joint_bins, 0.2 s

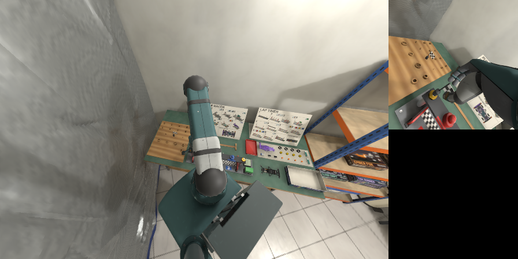R joints 31 59 141 -65 0, 378 -177 200, 12 -7 -99, 84 -52 14, 29, tips 15 25 125, 24 68 125, 7 69 125. Torso joints 910. Base. Camera -4 126 1053, 45 -38 -81, -65 -76 0

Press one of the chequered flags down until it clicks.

133 127 127 130 127 77 128 128 128 128 128 128 128 128 128 128 128 128 128
